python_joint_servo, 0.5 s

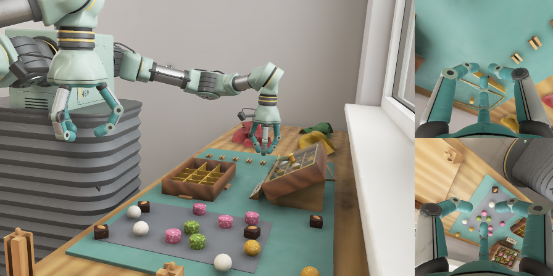R joints 121 84 -97 124 -125 137 81, 318 -420 230, 0 1 -100, 0 100 1, 44, tips 0 -30 132, 26 15 132, -26 15 132. L joints 74 30 -64 75 118 -129 62, 591 220 76, 0 0 -100, -91 42 0, 21, tips 0 18 146, 16 -9 147, -16 -9 147. Torso joints 319. Base. Camera 676 -999 384, -22 95 -22, 97 23 4
right.servo_j([2.111, 1.466, -1.688, 2.167, -2.182, 2.389, 1.412])
right.gripper.move(0.044)
right.move_thumb(0.000, -0.030, 0.132)
right.move_index(0.026, 0.015, 0.132)
right.move_middle(-0.026, 0.015, 0.132)
left.servo_j([1.284, 0.523, -1.117, 1.317, 2.056, -2.247, 1.076])
left.gripper.move(0.021)
left.move_thumb(0.000, 0.018, 0.146)
left.move_index(0.016, -0.009, 0.147)
left.move_middle(-0.016, -0.009, 0.147)
torso.move(0.319)
base.move(0.000, 0.000, 0.000)

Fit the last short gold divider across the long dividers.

right.move_thumb(0.000, -0.031, 0.133)
left.servo_j([1.322, 0.479, -1.087, 0.977, 1.921, -2.151, 1.098])
